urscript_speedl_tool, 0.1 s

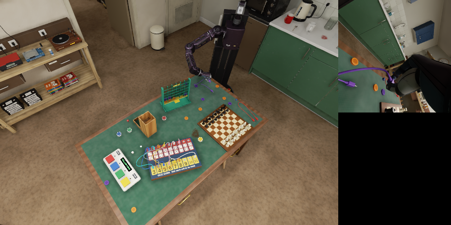R 388 1306 1328, 44 84 -31, 89 -37 27, 2, tips 13 29 105, 13 49 106, 6 37 55, -9 35 48, -18 35 44. Base. Camera 1472, 0 81 59, 100 0 0

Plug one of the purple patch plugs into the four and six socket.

speedl(in_tool([0.019, -0.030, -0.039, -0.07, 0.25, 0.53]), a=5)
rq_move(255)
set_thumb([0.000, 0.000, 0.000])
set_index([0.000, 0.000, 0.000])
set_middle([0.000, 0.000, 0.000])
set_ring([0.000, 0.000, 0.000])
set_little([0.000, 0.000, 0.000])
set_base([0.000, 0.000, 0.00])
